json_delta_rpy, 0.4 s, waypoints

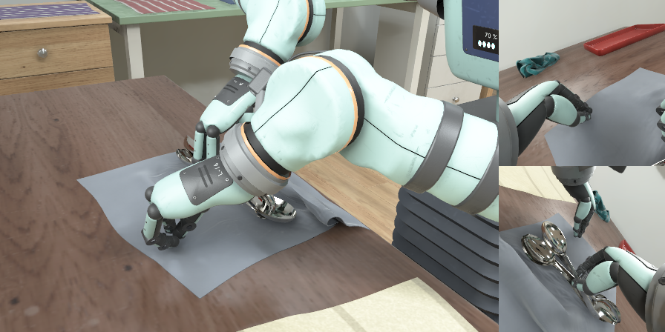R 602 -14 24, 0 0 -100, 98 19 0, 2, tips 13 32 104, 17 48 105, 4 45 104. L 696 62 19, -1 -50 -87, -100 0 1, 0, tips 11 -35 104, 19 -40 105, 4 -43 105. Base. Camera 820 452 290, -42 -79 -44, -88 47 1

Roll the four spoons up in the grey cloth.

{"right": {"position": {"x": 0.0, "y": 0.2, "z": -0.9}, "rotation": {"roll": 0.0, "pitch": -0.1, "yaw": 0.5}, "grip": 0.00, "thumb": {"thumb_x": -0.1, "thumb_y": 5.2, "thumb_z": -1.6}, "index": {"index_x": 0.3, "index_y": -3.2, "index_z": -1.4}, "middle": {"middle_x": 0.3, "middle_y": -3.9, "middle_z": -2.0}}, "left": {"position": {"x": 0.2, "y": -1.2, "z": -3.1}, "rotation": {"roll": 0.0, "pitch": -0.1, "yaw": 0.1}, "thumb": {"thumb_x": 1.3, "thumb_y": -3.8, "thumb_z": -0.4}, "index": {"index_x": 0.0, "index_y": -0.1, "index_z": -0.1}}}
